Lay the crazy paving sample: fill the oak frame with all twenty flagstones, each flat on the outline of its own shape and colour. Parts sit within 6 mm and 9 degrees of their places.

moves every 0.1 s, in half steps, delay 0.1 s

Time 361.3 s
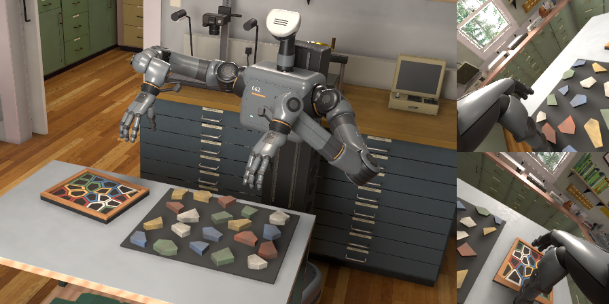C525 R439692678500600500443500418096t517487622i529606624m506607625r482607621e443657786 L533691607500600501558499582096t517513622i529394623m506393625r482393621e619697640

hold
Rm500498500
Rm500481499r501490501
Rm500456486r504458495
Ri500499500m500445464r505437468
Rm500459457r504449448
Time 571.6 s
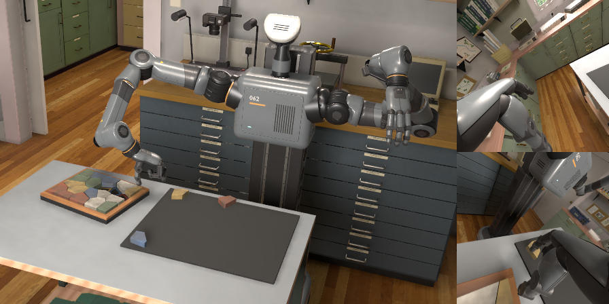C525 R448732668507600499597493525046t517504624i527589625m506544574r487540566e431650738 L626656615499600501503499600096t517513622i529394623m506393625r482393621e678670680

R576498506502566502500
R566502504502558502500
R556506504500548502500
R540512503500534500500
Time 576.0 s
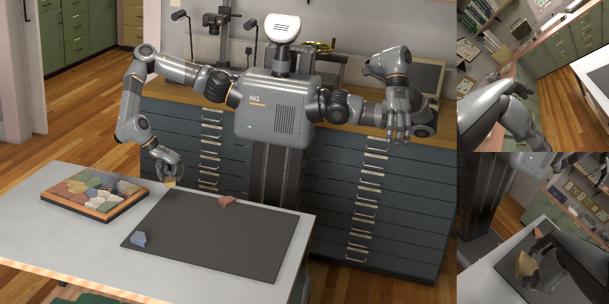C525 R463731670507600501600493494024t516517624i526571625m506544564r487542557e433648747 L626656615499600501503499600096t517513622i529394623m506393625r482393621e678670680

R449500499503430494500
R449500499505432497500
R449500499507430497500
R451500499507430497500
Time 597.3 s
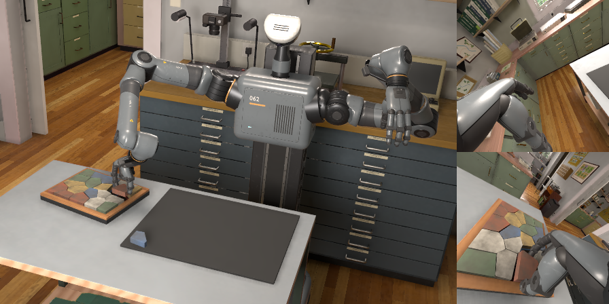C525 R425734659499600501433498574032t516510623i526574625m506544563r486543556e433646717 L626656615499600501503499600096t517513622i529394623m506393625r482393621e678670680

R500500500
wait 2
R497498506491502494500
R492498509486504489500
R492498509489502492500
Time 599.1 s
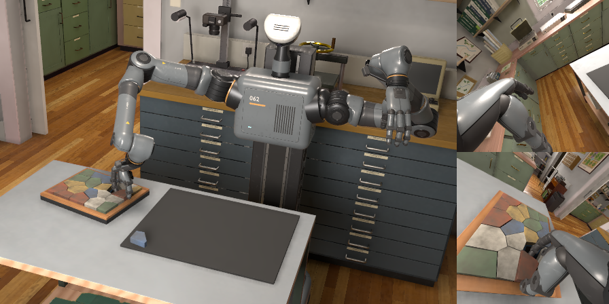C525 R424740660504600494434507575032t516510623i526574625m506544563r486543556e432647720 L626656615499600501503499600096t517513622i529394623m506393625r482393621e678670680

R500500500
hold
hold
Rt501506500i499494498m500501500
R500498500t500502500i500498500m500501500
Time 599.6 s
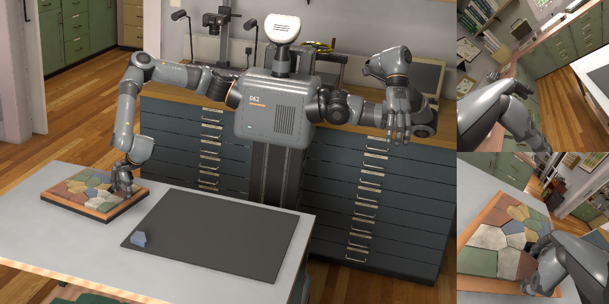C525 R424740660504600494434507575032t516510623i526574625m506544563r486543556e432647720 L626656615499600501503499600096t517513622i529394623m506393625r482393621e678670680

Rt500499500i500501500m500499500
Rt500499500i500501500m500499500
R500492500t500498500i500501500
R500486500t500497500i500502500
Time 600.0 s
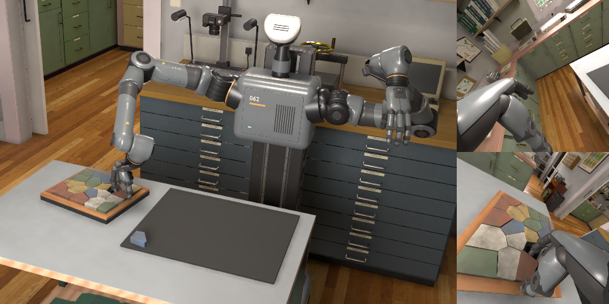C525 R424740660504600494434507575034t516509623i526575625m506544563r486543556e432647720 L626656615499600501503499600096t517513622i529394623m506393625r482393621e678670680

R502480500t500495500i500507500m500500502r500499502
R502474500500498500500t500492500i501512500m500500506r500499505
R501472496500496500500t501496500m500500508r500498506
R502474490500490500500t501500500m500499507r500498506
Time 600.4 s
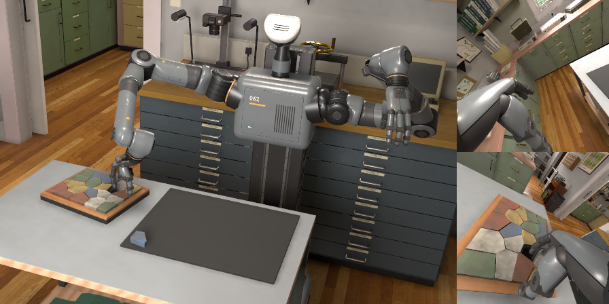C525 R424735660504600494434507575045t516502623i527585626m506544567r487541560e432646722 L626656615499600501503499600096t517513622i529394623m506393625r482393621e678670680

R508484477500478500500t500503500m500500505r500499505
R513492462502466500500r500500504
R520498447502452502500m500501502
R522500435502440502500
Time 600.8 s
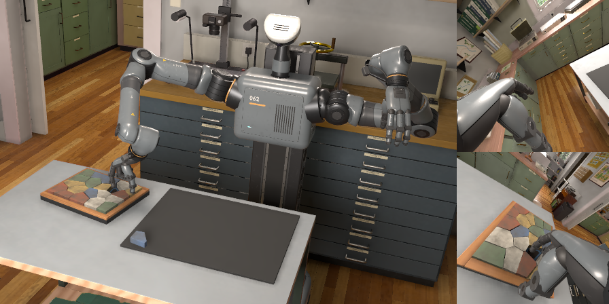C525 R426732654505600496420506560045t517504623i527588625m506543574r487540566e433645721 L626656615499600501503499600096t517513622i529394623m506393625r482393621e678670680

R525500429502434502500e511490465
R528500428502432502500
R528498426499430504500
R526500427499430504500
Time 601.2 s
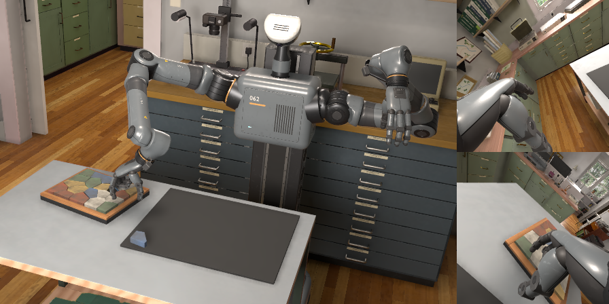C525 R431732641504600499402504520045t517505623i527588625m506544574r487540566e434644713 L626656615499600501503499600096t517513622i529394623m506393625r482393621e678670680

R526500427498430502500
R526500426498430502500
R526500427497432504500
R525500429497432504500
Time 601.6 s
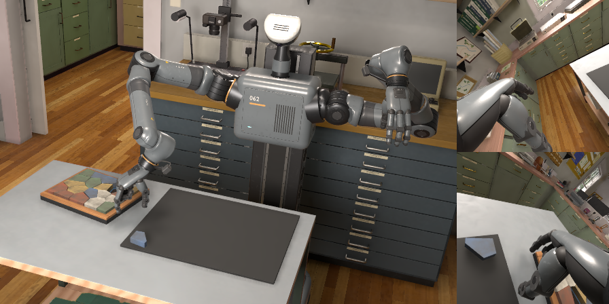C525 R437732624502600501405502468045t516505623i527588625m506544575r487540566e436644709 L626656615499600501503499600096t517513622i529394623m506393625r482393621e678670680

R525500429498432502500
R525500431496436501500
R521502441496444501500
R515506452496454499500e505508483
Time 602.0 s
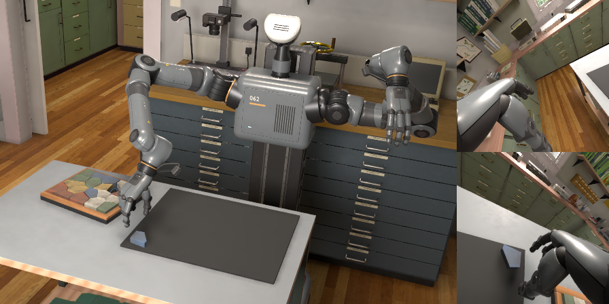C525 R443732607499600500437499422045t516505623i527588625m506544575r487540566e436646705 L626656615499600501503499600096t517513622i529394623m506393625r482393621e678670680

R510512467498468500500e505508485
R506514479498480500500
R504518491498490500500
R498518498
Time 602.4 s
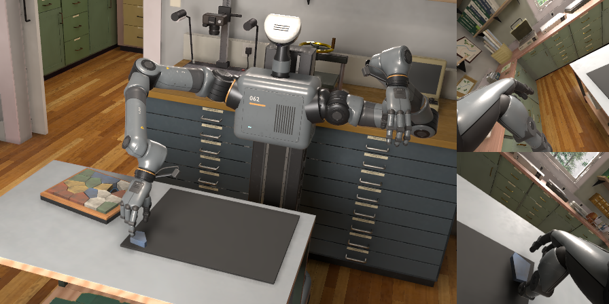C525 R445735600499600499456498410045t516505623i527588625m506544575r487540566e437648702 L626656615499600501503499600096t517513622i529394623m506393625r482393621e678670680

R498514502
R500506500
hold
hold
hold
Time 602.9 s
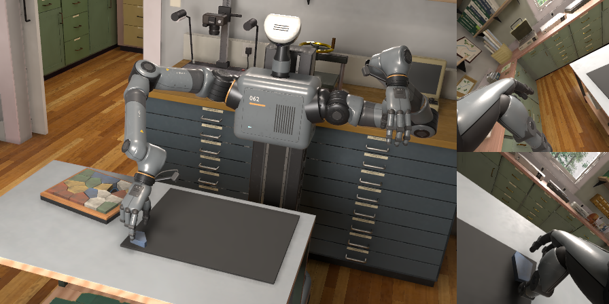C525 R445737600499600498456498410045t516505623i527588625m506544575r487540566e437650701 L626656615499600501503499600096t517513622i529394623m506393625r482393621e678670680

R500506500t501505500i500497499
R498514500
R498520500t500504500i500496500
R498522500t500500501
R498518502t500504500i500494500m500500499r500500499
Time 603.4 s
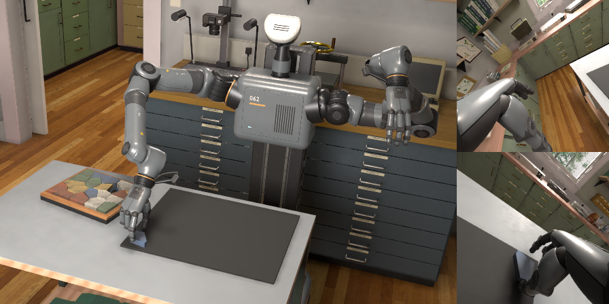C525 R445740600499600498456498410039t517509623i527585625m506544575r487540566e438651700 L626656615499600501503499600096t517513622i529394623m506393625r482393621e678670680

R500512502t500501500i500498500m500500501r500500501
R500506500t500502500i500499500
Ri500498500m500500501r500500501
Rt500504500i500493500m500500497r500500498
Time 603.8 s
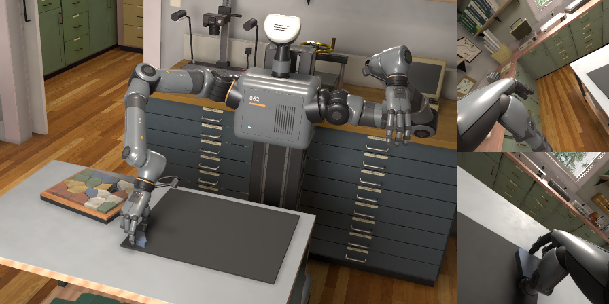C525 R445743600499600498456498410035t517511624i527581625m506544575r487540567e438652699 L626656615499600501503499600096t517513622i529394623m506393625r482393621e678670680

Rt500499500i500499500m500500499r500500499
Rt500501500i500498500
Rt500504500i500495500m500500502r500500501
Rt500504500i500495500m500500501
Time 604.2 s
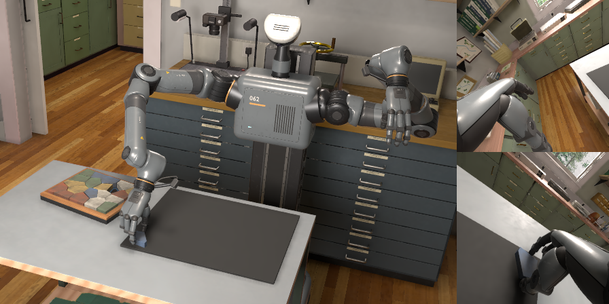C525 R445743600499600498456498410032t517512624i526577625m506544574r487540566e438652699 L626656615499600501503499600096t517513622i529394623m506393625r482393621e678670680

Rt500504500i500495500
Rt500502500i500498500
Rt500506499i499494499m500500498r500500498
R500498500t500508499i499492498m500500497r500500497
R500492500t501508499m500500497
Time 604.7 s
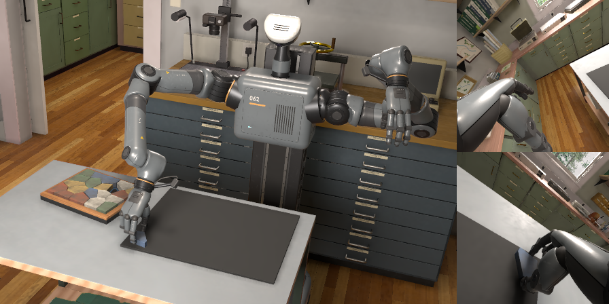C525 R445743600499600498456498410028t517514624i526574625m506544574r487540566e438652699 L626656615499600501503499600096t517513622i529394623m506393625r482393621e678670680

R500482500t501509499i499491498m500500497r500500497
R500472500m500500497r500500497
R500464500t502509499m500500497r500500497
R500462502500502500500i499492499m500500497r500500497
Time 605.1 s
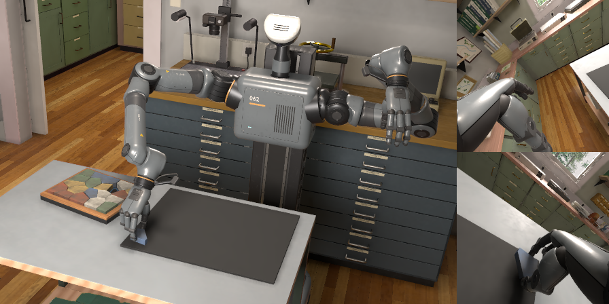C525 R445741600499600498456498410027t516515624i526573625m506544571r487540563e437651700 L626656615499600501503499600096t517513622i529394623m506393625r482393621e678670680

R499466504500508498500
R496476511500520498500m500500497r500501497
R492488521500532500500
R488496530500548500500m500500497r500501498
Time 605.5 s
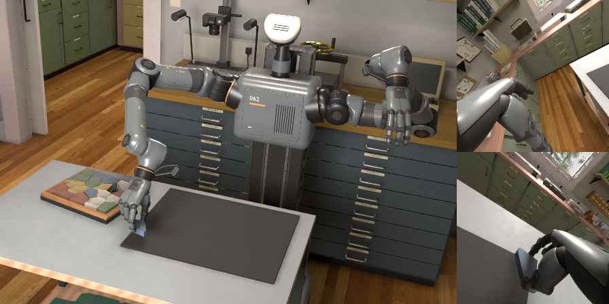C525 R444733601500600498449498414027t517516623i526573625m506544567r487541559e437648702 L626656615499600501503499600096t517513622i529394623m506393625r482393621e678670680

R483496537500560500500
R482498541502568500500
R482500543502572500500m500501499r500501499e512490480
R482500543502572502500
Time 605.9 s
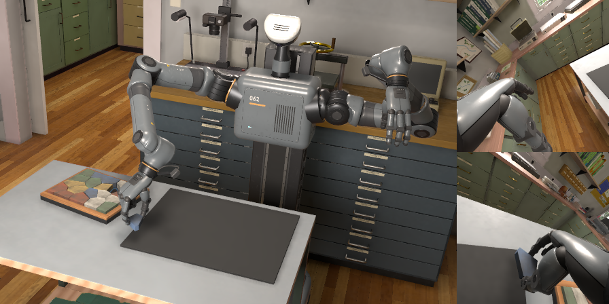C525 R441732609499600499418499442027t517516623i526573625m506544564r487542557e438646702 L626656615499600501503499600096t517513622i529394623m506393625r482393621e678670680

R481500545502572502500
R481502545502572500500
R481502545502572500500
R481500545502574500500
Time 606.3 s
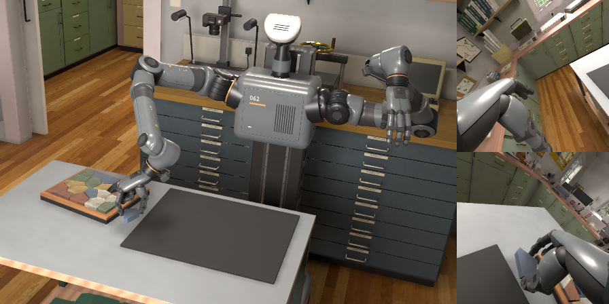C525 R437732619498600499400498493027t517516623i526573625m506545564r486543556e440645698 L626656615499600501503499600096t517513622i529394623m506393625r482393621e678670680

R479500545502574500500
R479500545500572500500
R481502545500572500500
R479500545502572498500
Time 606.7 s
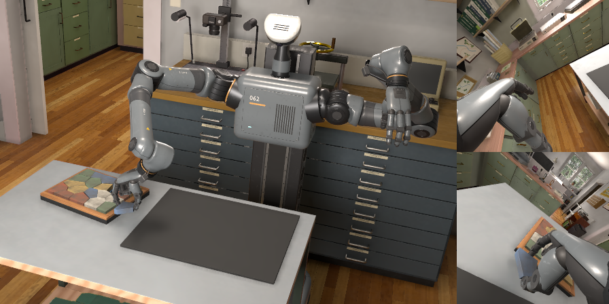C525 R433732629498600500411498546027t517516623i526573625m506545564r486543556e440648696 L626656615499600501503499600096t517513622i529394623m506393625r482393621e678670680

R479500545502572498500e498510502
R479500545500572500500
R481498545500572500500
R481498547502572500500
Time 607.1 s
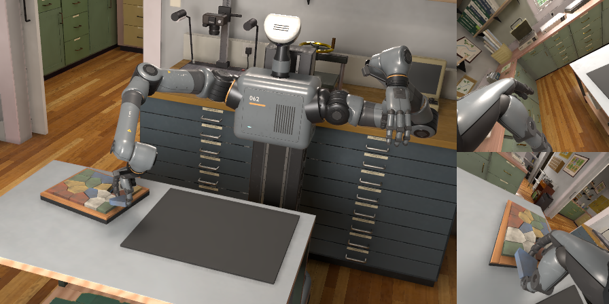C525 R429732637499600502443498582027t517516623i526573625m506545564r486543556e439651697 L626656615499600501503499600096t517513622i529394623m506393625r482393621e678670680

R479500547502572500500
R479500545500572500500
R479500545500572500500
R479498545500572500500
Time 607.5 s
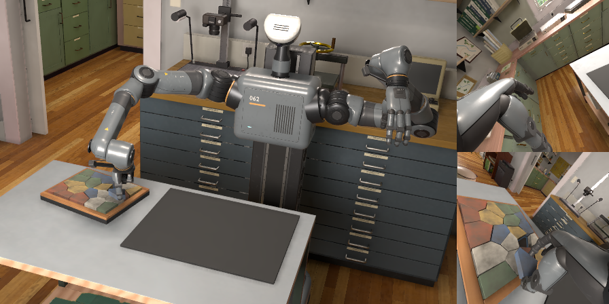C525 R424732649500600502501498600027t517516623i526573625m506545564r486543556e436655702 L626656615499600501503499600096t517513622i529394623m506393625r482393621e678670680

R479498545500572500500
R481500545500568500500
R482500543500566500500
R483500537500558500500
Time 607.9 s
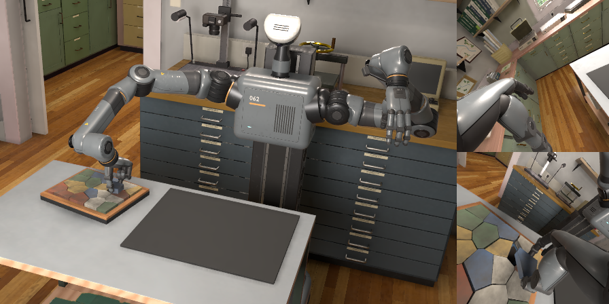C525 R420732658501600502552498585027t517516623i526573625m506545564r486543556e432657712 L626656615499600501503499600096t517513622i529394623m506393625r482393621e678670680

R486502532500548500500
R492506521500534500500
R495508513500520500500
R499508506498510500500
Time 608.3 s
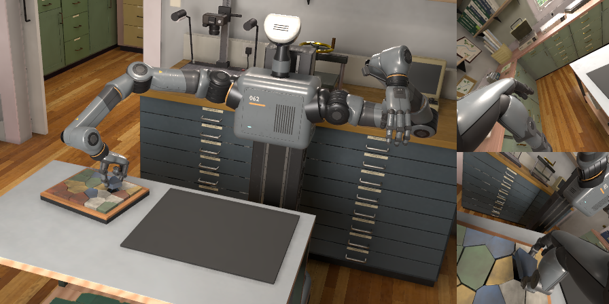C525 R417733665502600501580498560027t517516623i526573625m506545564r486543556e430657720 L626656615499600501503499600096t517513622i529394623m506393625r482393621e678670680

R500508502
R500506500500500500500
hold
hold
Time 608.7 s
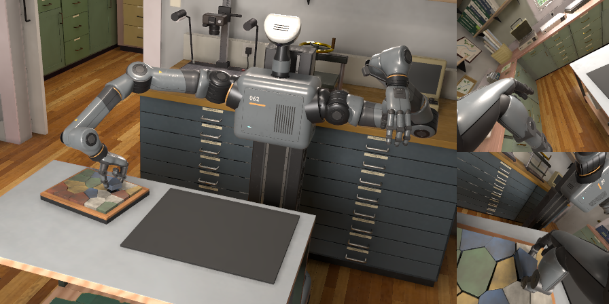C525 R417735666502600501583498556027t517516623i526573625m506545564r486543556e430658722 L626656615499600501503499600096t517513622i529394623m506393625r482393621e678670680

hold
R502502500502504502500
R502504500501506504500
R500506500502504502500
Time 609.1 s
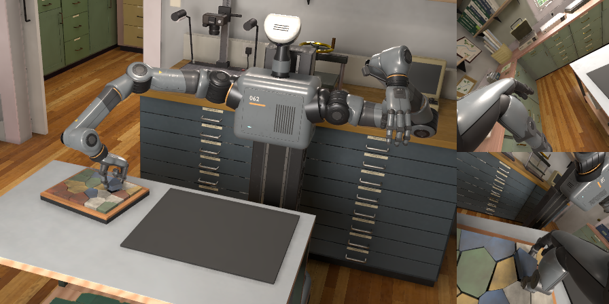C525 R417735666501600501583498556027t517516623i526573625m506545564r486543556e430658721 L626656615499600501503499600096t517513622i529394623m506393625r482393621e678670680

R500506500
R500506500
R500504500
R500504502t503508499i499491498e501496496
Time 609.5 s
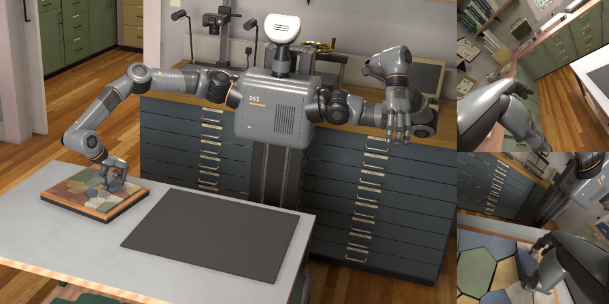C525 R417737666500600502584499554027t517516623i526573625m506545564r486543556e430658721 L626656615499600501503499600096t517513622i529394623m506393625r482393621e678670680

hold
R502500500
R502500498
R500500500
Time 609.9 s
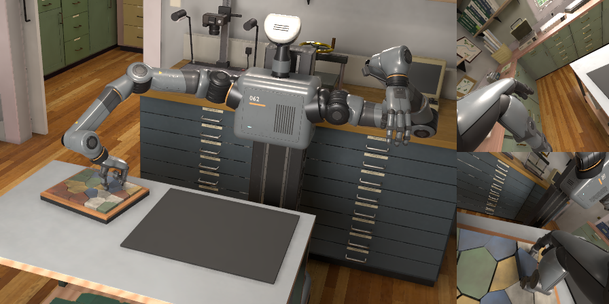C525 R417737666500600502584499554028t518515623i526573625m506545564r486543556e430658721 L626656615499600501503499600096t517513622i529394623m506393625r482393621e678670680

R500500500
hold
hold
Rt500504500i499496500
R500498500t499500500i500499500
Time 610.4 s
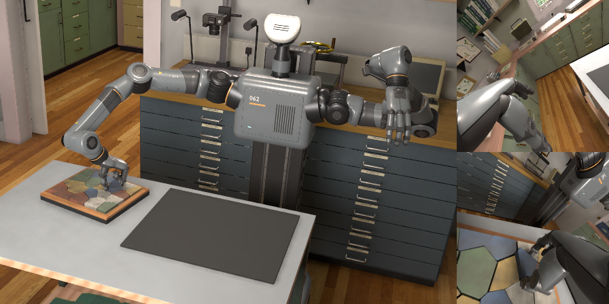C525 R417738666500600502584499554028t518515623i526573625m506545564r486543556e430658721 L626656615499600501503499600096t517513622i529394623m506393625r482393621e678670680

Rt500499500i500501500
Rt500498500i500501500
Rt501498500i500502500
R500498500t500494500i501508500m500499504r500499504
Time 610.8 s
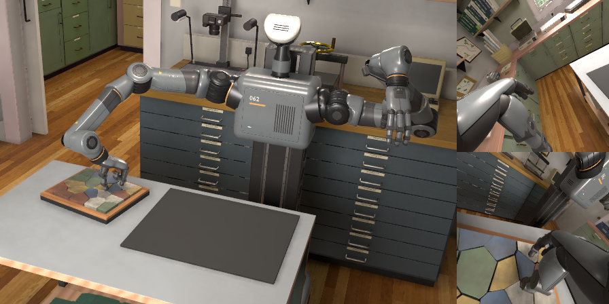C525 R417737666500600502584499554030t518513624i526574625m506545564r486543556e430658721 L626656615499600501503499600096t517513622i529394623m506393625r482393621e678670680

R500496500t499490500i501513500m500500506r500498506
R500490500t499485500i502517500m500500506r500498507
R500474500t500485500i502517500m500500506r500499506
R500460500t500490500m500499505r500500504
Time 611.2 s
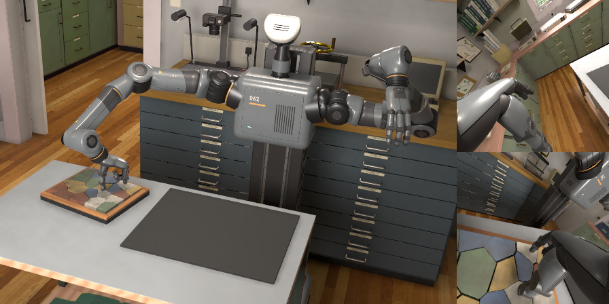C525 R417736666500600502584499554051t517500624i528590625m506545570r487540563e430657721 L626656615499600501503499600096t517513622i529394623m506393625r482393621e678670680

R502452500m500499504
R503448496r500500501
R505446493m500500501r500500501
R506446489
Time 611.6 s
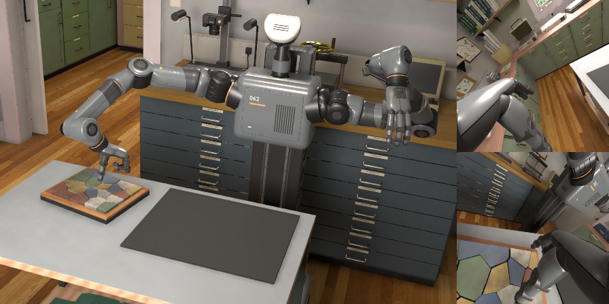C525 R418725665500600502584499554061t517493624i528599625m506543574r487540566e430654723 L626656615499600501503499600096t517513622i529394623m506393625r482393621e678670680

R509448485
R511448484
R511450486
R508456487
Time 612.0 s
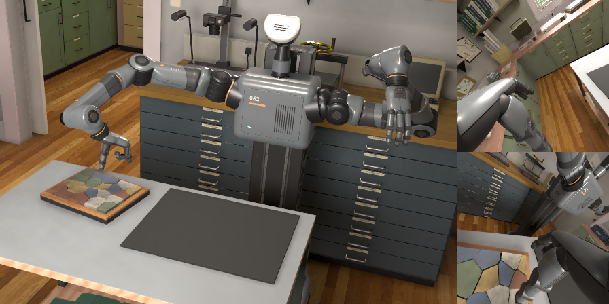C525 R419715663500600502584499554061t517493624i528599625m506544575r487540567e431651723 L626656615499600501503499600096t517513622i529394623m506393625r482393621e678670680

R504470491
R503484494
hold
hold
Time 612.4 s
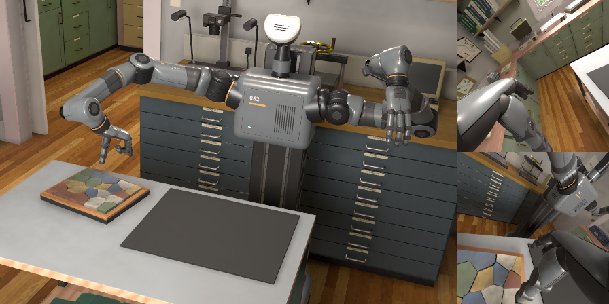C525 R421708661500600502584499554061t517493624i528599625m506544575r487540567e431650722 L626656615499600501503499600096t517513622i529394623m506393625r482393621e678670680

hold
hold
hold
hold
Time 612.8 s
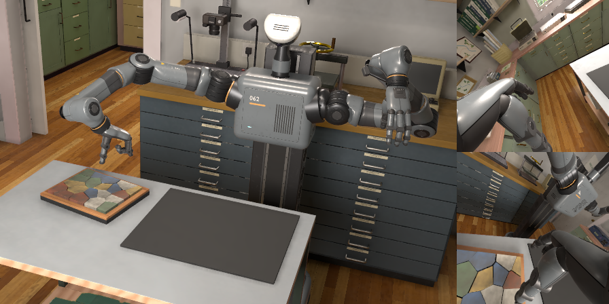C525 R421708661500600502584499554061t517493624i528599625m506544575r487540567e431650722 L626656615499600501503499600096t517513622i529394623m506393625r482393621e678670680

hold
hold
hold
hold
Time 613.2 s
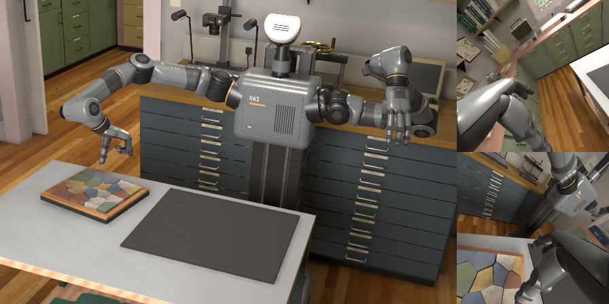C525 R421708661500600502584499554061t517493624i528599625m506544575r487540567e431650722 L626656615499600501503499600096t517513622i529394623m506393625r482393621e678670680

done
